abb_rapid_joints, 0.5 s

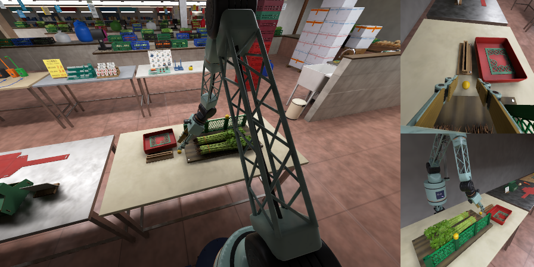R joints 2 48 115 -111 -37 -151, 746 160 76, 6 56 -83, 99 -10 1, 61. Torso joints 221. Camera 61 189 797, 71 -19 -68, -25 -97 0
MoveAbsJ [2.4,47.9,114.7,-110.5,-36.8,-150.7], vmax, fine, tool0;
g_MoveTo 60.7;
Set_torso [221.1];

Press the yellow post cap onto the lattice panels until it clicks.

MoveAbsJ [2.4,49.2,114.6,-109.2,-36.4,-152.5], vmax, fine, tool0;
